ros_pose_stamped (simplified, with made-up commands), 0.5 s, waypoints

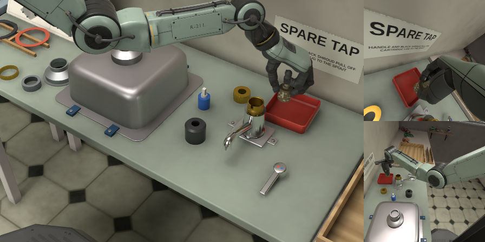R 638 -462 108, -1 1 -100, 55 -84 -1, 25, tips 19 32 148, 31 77 150, 8 76 150, -14 50 71. Camera -339 -881 974, 57 45 -69, 61 -79 -1
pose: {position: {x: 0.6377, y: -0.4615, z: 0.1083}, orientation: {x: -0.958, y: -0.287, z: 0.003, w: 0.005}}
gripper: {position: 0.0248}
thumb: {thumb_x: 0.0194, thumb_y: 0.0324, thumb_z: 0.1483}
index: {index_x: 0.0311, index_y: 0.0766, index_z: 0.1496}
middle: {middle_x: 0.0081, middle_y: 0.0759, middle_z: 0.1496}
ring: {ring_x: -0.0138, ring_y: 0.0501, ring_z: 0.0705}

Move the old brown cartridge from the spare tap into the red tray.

pose: {position: {x: 0.6517, y: -0.4647, z: 0.0842}, orientation: {x: -0.953, y: -0.303, z: 0.002, w: 0.002}}
gripper: {position: 0.0101}
thumb: {thumb_x: 0.0224, thumb_y: 0.0654, thumb_z: 0.1368}
index: {index_x: 0.0281, index_y: 0.0616, index_z: 0.1447}
middle: {middle_x: 0.0070, middle_y: 0.0604, middle_z: 0.1425}
ring: {ring_x: -0.0138, ring_y: 0.0510, ring_z: 0.0696}
